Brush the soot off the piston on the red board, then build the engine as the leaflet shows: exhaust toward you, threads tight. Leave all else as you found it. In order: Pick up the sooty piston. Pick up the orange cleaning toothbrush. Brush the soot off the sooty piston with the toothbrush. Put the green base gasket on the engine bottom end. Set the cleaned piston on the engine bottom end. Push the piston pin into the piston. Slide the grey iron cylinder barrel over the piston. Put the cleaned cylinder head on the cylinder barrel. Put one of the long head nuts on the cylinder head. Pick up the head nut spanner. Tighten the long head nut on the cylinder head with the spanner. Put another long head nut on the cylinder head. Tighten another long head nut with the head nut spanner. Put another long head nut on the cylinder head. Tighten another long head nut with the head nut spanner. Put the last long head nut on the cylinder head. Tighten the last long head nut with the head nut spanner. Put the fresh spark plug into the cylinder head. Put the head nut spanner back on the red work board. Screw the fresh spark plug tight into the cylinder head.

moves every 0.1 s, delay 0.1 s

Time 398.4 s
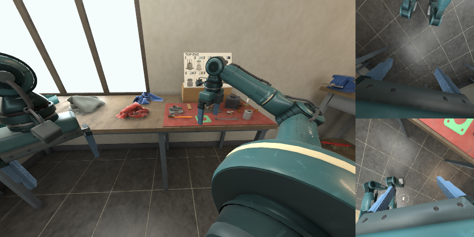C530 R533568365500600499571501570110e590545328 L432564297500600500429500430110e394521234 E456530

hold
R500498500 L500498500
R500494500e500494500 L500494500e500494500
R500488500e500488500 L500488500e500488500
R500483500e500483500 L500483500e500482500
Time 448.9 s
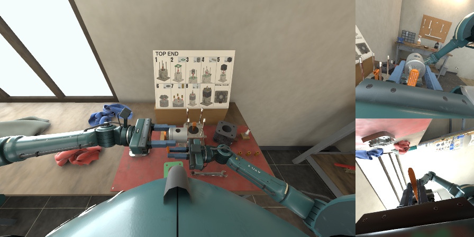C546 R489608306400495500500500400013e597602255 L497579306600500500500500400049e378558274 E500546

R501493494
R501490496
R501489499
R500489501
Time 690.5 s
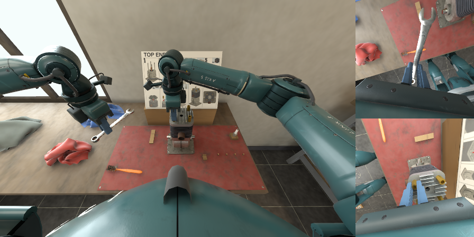C546 R495589336501600500497500600012e565546312 L439580312499600500586501448012e375529273 E500546

hold
R499500500500499501510
hold
hold
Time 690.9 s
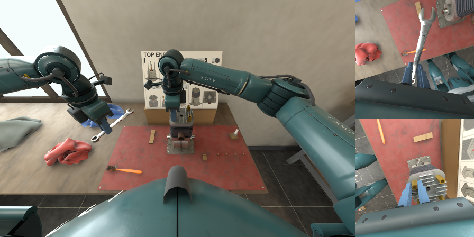C546 R495589335501600500498500600021e565546312 L439580312500600500586501448012e375529273 E500546

hold
R501500500501497500500
R500500500501484500500
R500500500500468500500
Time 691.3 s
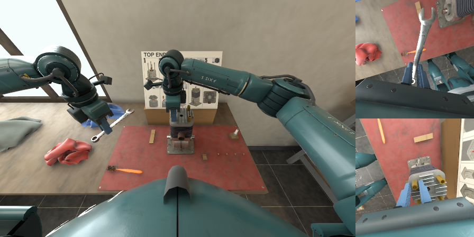C546 R495589335501600501494499600022e565546312 L439580312500600500586501448012e375529273 E500546

R500500500500454500500
R500500500500446499500
R500500500500443499500
R500500500500442500500
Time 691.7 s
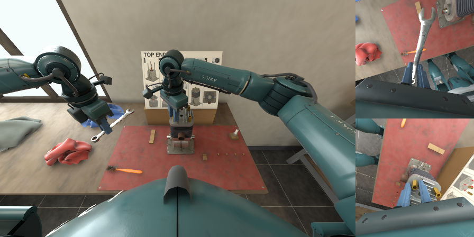C546 R495589335500600501433500574022e566545312 L439580312500600500586501448012e375529273 E500546

R500500500500441500500
R500500500501442500500
R499500500501442500500
R500500500500442500500
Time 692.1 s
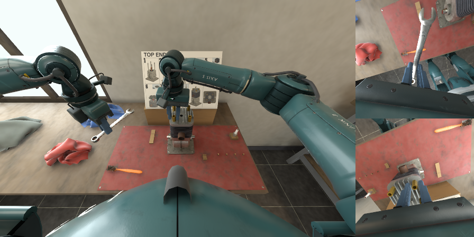C546 R495589336499600501400499498022e566543312 L439580312500600500586501448012e375529273 E500546

R500500500500442500500
R500500500500442500500
R500500500500442500500
R500500500500442500500
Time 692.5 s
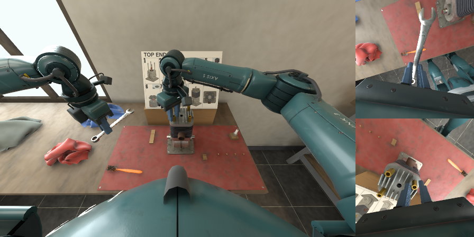C546 R495589335499600500435499424022e566542312 L439580312500600500586501448012e375529273 E500546

R500500500501442500500
R500500500501442500500
R500500500500442499500
R500500500500442499500
